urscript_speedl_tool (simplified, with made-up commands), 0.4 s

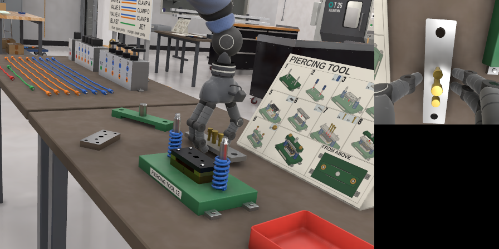R 105 330 1052, 0 100 1, -84 0 -54, 57, tips 0 -40 176, 15 40 179, -15 39 178. Base. Camera 360, 3 27 96, 99 -10 0

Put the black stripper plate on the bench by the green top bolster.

speedl(in_tool([0.000, 0.000, -0.009, 0.00, 0.00, 0.00]), a=5)
rq_move(147)
set_thumb([0.000, 0.000, 0.000])
set_index([0.000, 0.000, 0.000])
set_middle([0.000, 0.000, 0.000])
set_base([0.000, 0.000, 0.000])
